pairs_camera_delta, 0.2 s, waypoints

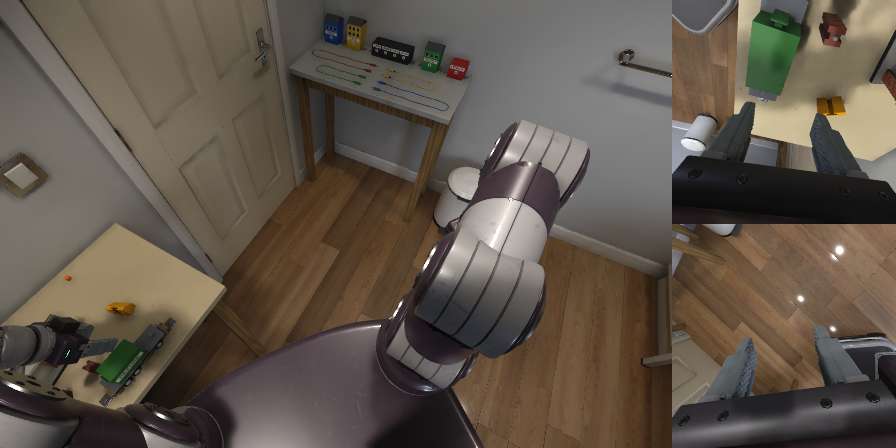R 315 65 825, 15 32 93, 39 85 -36, 64. L -534 257 712, 15 27 95, -92 -31 23, 62. Base. Camera 883, 0 -55 -83

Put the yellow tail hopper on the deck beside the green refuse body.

R: position x=-1 y=-1 z=+1 rotation rx=-0.1 ry=+0.0 rz=+0.0 | L: position x=-27 y=-45 z=+27 rotation rx=-4.5 ry=-5.5 rz=-6.5
